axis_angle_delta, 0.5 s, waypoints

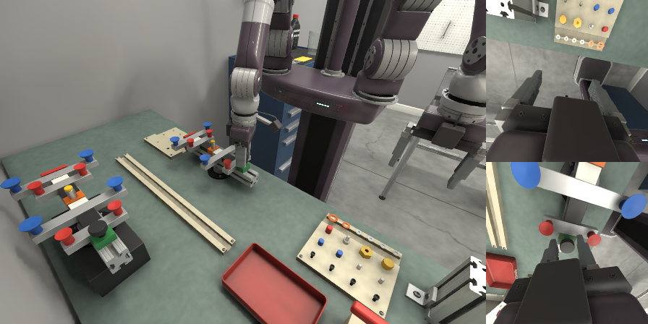R 432 -23 108, 0 0 -100, -90 -44 0, 38. L 320 371 219, 0 1 -100, 0 -100 -1, 94. Base. Camera 837 317 501, -61 -51 -61, -66 75 3

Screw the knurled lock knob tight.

right position: 0.0 0.1 -0.1; rotation: 0.00 0.00 1.00 59.2
left position: 0.0 -0.1 0.0; rotation: -0.99 0.14 0.03 0.4
base: 0.0 0.0 0.0
